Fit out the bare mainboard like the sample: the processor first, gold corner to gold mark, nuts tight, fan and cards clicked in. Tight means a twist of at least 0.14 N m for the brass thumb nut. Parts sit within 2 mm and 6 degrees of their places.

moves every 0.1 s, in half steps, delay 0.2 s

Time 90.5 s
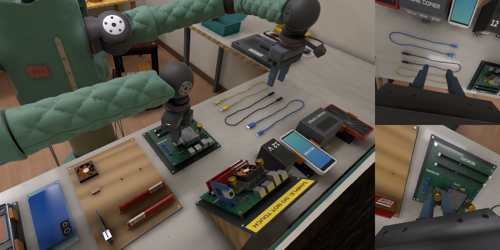C545 R496632366500600500542500591018e386573303 L577605407499600500419500442043e549576528

R499498501500608500500
R499498501500608500500
R499498501500608500500
R499498501500608500500
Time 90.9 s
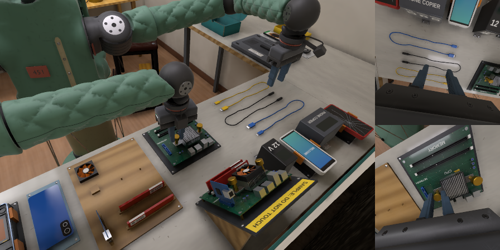C545 R496632366500600500595500532018e386569304 L577605407499600500419500442043e550576528

R499498501500608500500e507476510
R499498501500608500500
R499498501500608500500
R499498501500610500500
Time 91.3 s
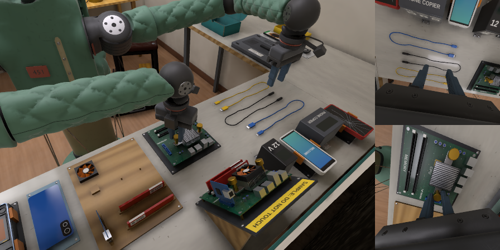C545 R496632366500600500588500452018e386563305 L577605407499600500419500442043e550576528

R499498501500612500500e510470516
R499498501500612500500
R499498501500610500500
R499498501500612500500
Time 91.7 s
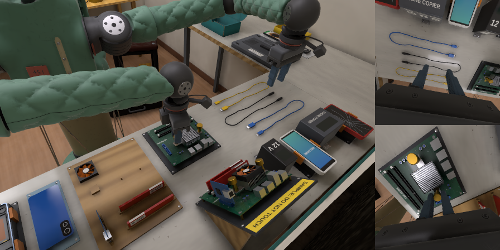C545 R496632366500600500523500403018e386556307 L577605407499600500419500442043e550576528

R499498501500614500500
R499498501500610500500
R499498501500612500500e516460527
R499496501500614500500
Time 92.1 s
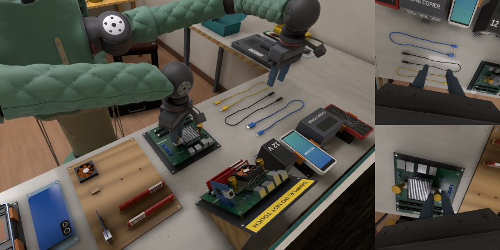C545 R496632366500600500443500418018e386548310 L577605407499600500419500442043e550576528

R499496501500610500500
R499496501499612501500
R499496501499614501500
R499496501500608500510
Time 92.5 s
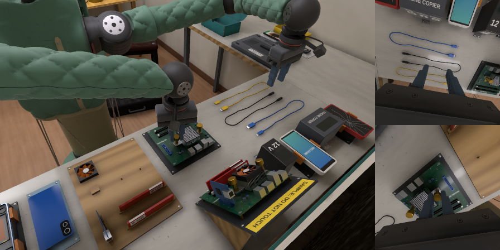C545 R496632366500600500401500489018e386538315 L577605407499600500419500442043e550576528

R499496501500566500509
R497496500499524501500
hold
R496496501500492500500
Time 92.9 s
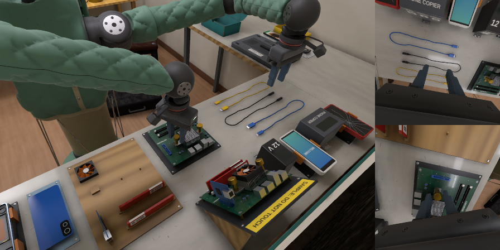C545 R496632366500600500413500550028e387528322 L577605408499600500419500441043e550576528

R496496501500450500500
R497498500500406500500
R499500499500388500500
R497498500501388499500
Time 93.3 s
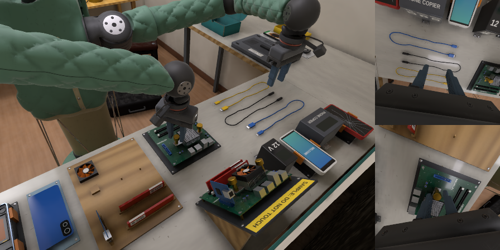C545 R496632366499600500403499526027e387530320 L577605407499600500419500442043e550576528

R497496503501388499500e507554476
R497498503499386499500
R497498503499388499500
R497498500500390500500
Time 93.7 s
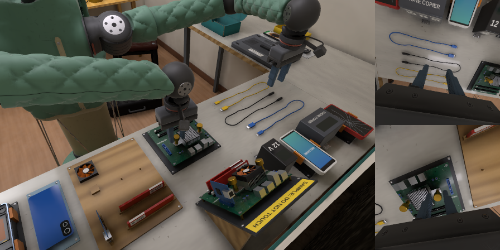C545 R496632366500600500417500444027e386541313 L577605407499600500419500442043e550576528

R497496500500390500500
R499496501500390500500
R499498501500390500500
R497498503500386500500e510542493
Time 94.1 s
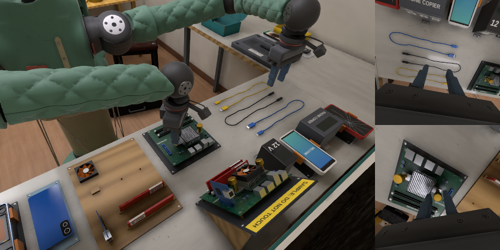C545 R496632366500600500487500401027e386551309 L577605407499600500419500442043e549576528

R496498501500390500500
R497496503500388500500
R497496500500390500500
R497498500501394499500
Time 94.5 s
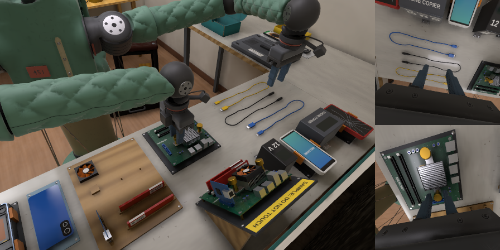C545 R496632366500600500566500425027e386559306 L577605407499600500419500442043e550576528

R497498500500394500500e508530497
R499498501500392500500
R497496503500394500500
R497498503500394500500
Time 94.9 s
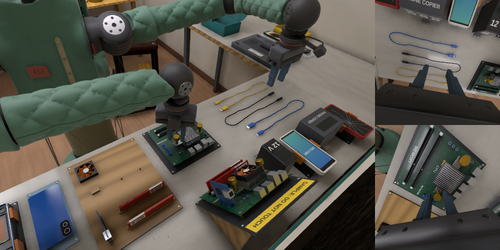C545 R496632366500600500600500498027e386565304 L577605407499600500419500442043e550576528

R497498500500394500500
R497496500500394500500
R497496500500392500500e511522503
R499498501500392500500
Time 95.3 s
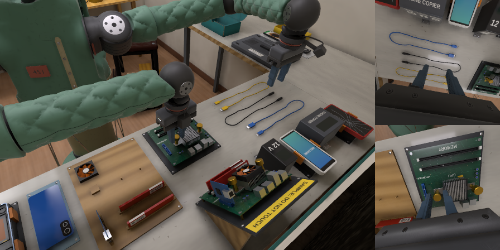C545 R496632366500600500571500570027e386571303 L577605407499600500419500442043e549576528

R499498501500396500500
R499496501500416500483
R496496501500456500500
R496498501
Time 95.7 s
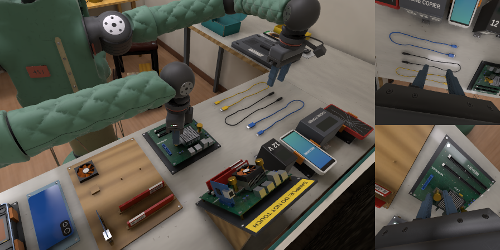C545 R496632366499600500500500600027e387575303 L577605407499600500419500442043e549576528

hold
hold
hold
R496498501500546500500
R496498501500590500500
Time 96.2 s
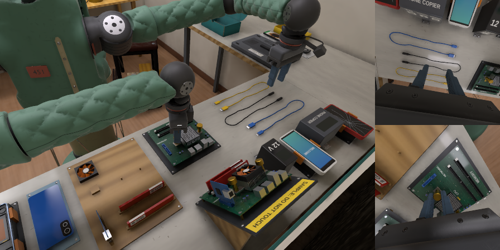C545 R496632366499600500488500599018e387576303 L577605407499600500419500442043e549576528

R496498501500604500500e507482507
R496498501500610500500
R497498503500610500500
R497498503500608500500
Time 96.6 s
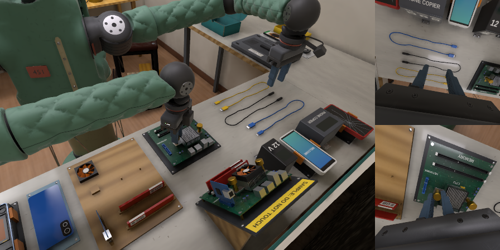C545 R496632366500600501549500587018e386573303 L577605407499600500419500442043e549576528

R497498503500608500500
R497498503500608500500
R497498503500608500500
R497498503500608500500
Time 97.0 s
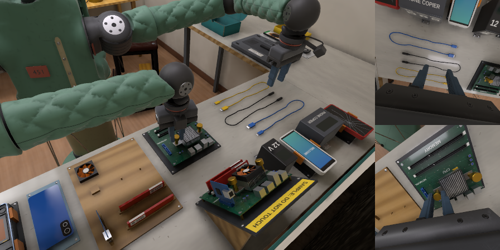C545 R496632366500600501597500524018e386569304 L577605407499600500419500442043e549576528

R499498504500608500500e508474511
R499498504500612500500
R499498504500612500500
R500498503500612500500
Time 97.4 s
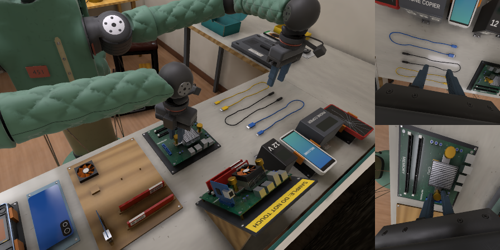C545 R496632366501600500584500446018e385563305 L577605407499600500419500442043e549576528

R500498503500612500500
R500498503500616500500e513468518
R500498503500614500500
R501498501500614500500
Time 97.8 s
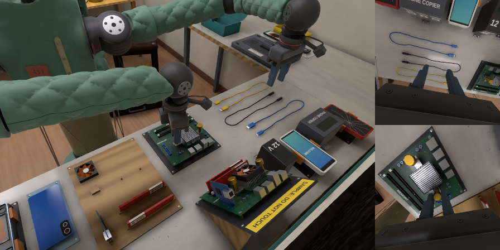C545 R496632366500600500516500401018e385556307 L577605407499600500419500442043e549576528

R501498501500612500500
R500498500499614499500
R500496500499612499500
R500496500500614500500e516456530
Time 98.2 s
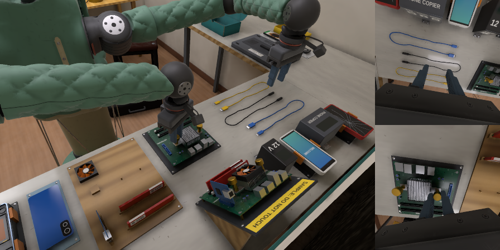C545 R496632366500600500437500423018e386548310 L577605407499600500419500442043e550576528

R500496500500614500500
R500496500497614500500
R499496499497618500500
R497496500500596500510
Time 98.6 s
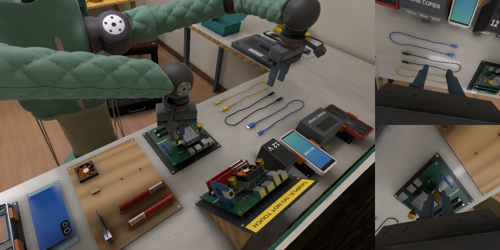C545 R496632366500600501400500497018e386538315 L577605407499600500419500442043e550576528

R497496500500550500509
hold
hold
R497496500500478500500
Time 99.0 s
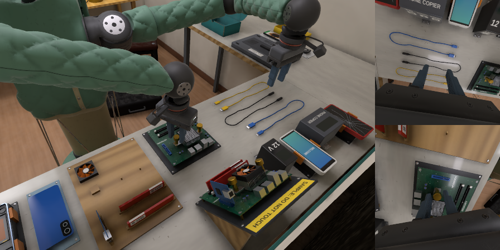C545 R496632366500600500413500549027e387529321 L577605407499600500419500442043e550576528

R497496500500432500500
R497498500499398499500
R499498501499390499500
R497498503500386500500
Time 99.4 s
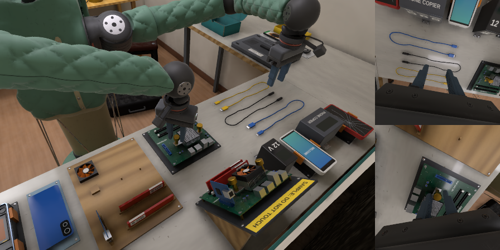C545 R496632366500600500402500518027e387532319 L577605407499600500419500442043e550576528

R497498503500388500500
R499498501500388500500
R497498500500388500500
R497498500500390500500e511546489
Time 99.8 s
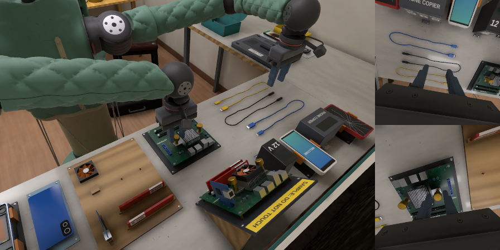C545 R496632366500600500422500437027e386543312 L577605407499600500419500442043e550576528

R497496503500388500500
R497496503499388499500
R499498501501390499500
R497498500500390500500
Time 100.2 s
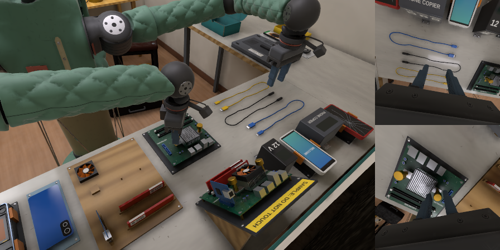C545 R496632366500600500496500400027e386552308 L577605407499600500419500442043e549576528

R496498501500388500500
R496498501500388500500e511534497
R497498503500388500500
R499496501500392500500
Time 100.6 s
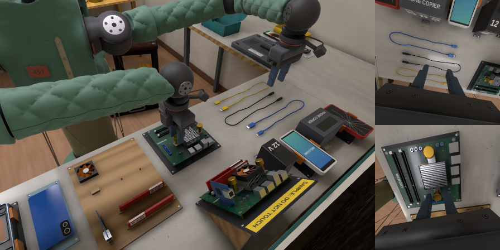C545 R496632366500600500572500430027e386561306 L577605407499600500419500442043e550576528

R499498501500394500500
R497496500500394500500
R497496500500392500500
R497498500500392500500
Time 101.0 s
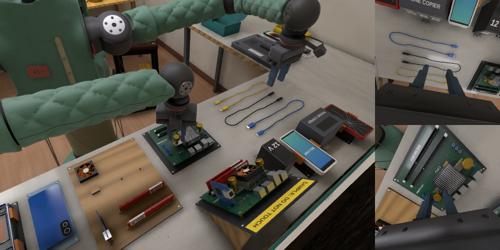C545 R496632366500600500600500505027e386567304 L577605407499600500419500442043e549576528

R497496503500394500500e510524501
R497496503500396500500
R499498501500394500500
R497498500500396500500
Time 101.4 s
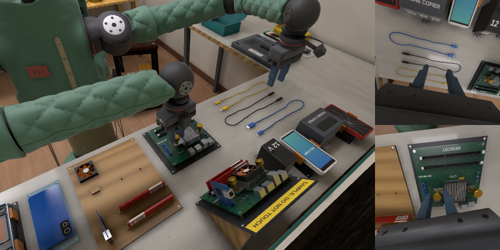C545 R496632366500600500564500577027e386572303 L577605407499600500419500442043e549576528

R497496500500398500483
R497498500500430500500
R497498503500472500500
hold
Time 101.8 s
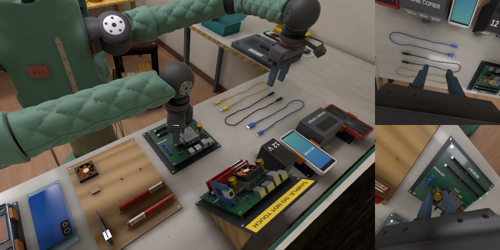C545 R496632366499600500494500600019e387576303 L577605407499600500419500442043e549576528

R499498501500504500500
R497498500500538500500
R497498500500580500500e504488504
R497498500500600500500
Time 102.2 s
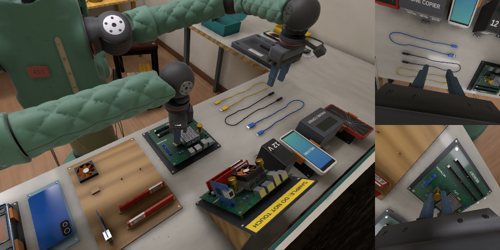C545 R496632366499600500493500600018e387577303 L577605407499600500419500442043e549576528

R497498503500606500500
R497498503500606500500
R497498503500606500500
R497496503500606500500
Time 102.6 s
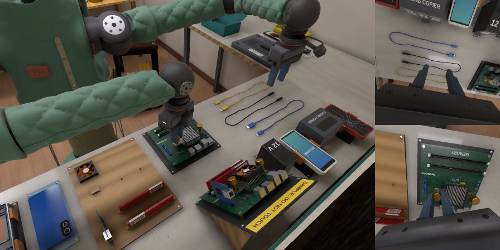C545 R496632366500600500564500577017e386573303 L577605407499600500419500442043e549576528

R497496503500606500500
R497494503500604500500e506476508
R499494501500606500500
R499492501500608500500
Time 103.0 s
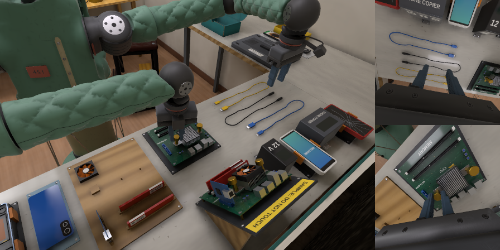C545 R496632366500600501600500508018e386569304 L577605407499600500419500442043e549576528

R499492501500608500500
R499490501500610500500
R499490501500610500500
R499488501500612500500e511466517
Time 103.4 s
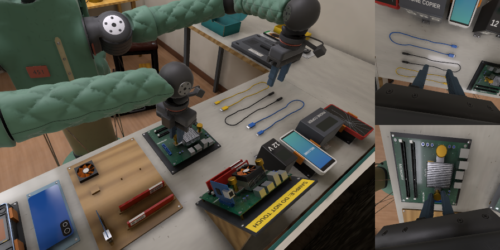C545 R496632366500600501574500432018e385562305 L577605407499600500419500442043e549576528

R499488501500612500500
R499488501500612500500
R499488501500612500500
R499488501500610500500
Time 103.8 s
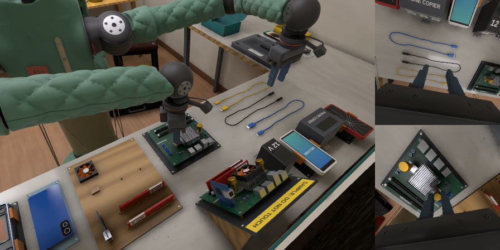C545 R496632366500600500498500400017e385555307 L577605407499600500419500442043e549576528

R499488501500610500500e513460524
R499488501500612500500
R499488501499610499500
R499488501499612499500
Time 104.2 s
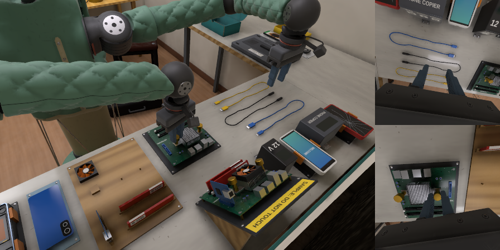C545 R496632366500600500418500443018e386543312 L577605407499600500419500442043e549576528

R499488501500614500500
R499488501500616500500
R497490500500604500500
R497490500500558500500
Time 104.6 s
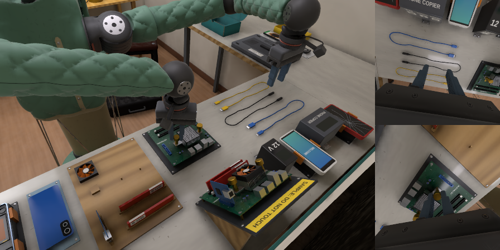C545 R496631366500600500401500515018e386536316 L577605407499600500419500442043e549576528

R497492500500520500500
hold
hold
R497492500500502500510
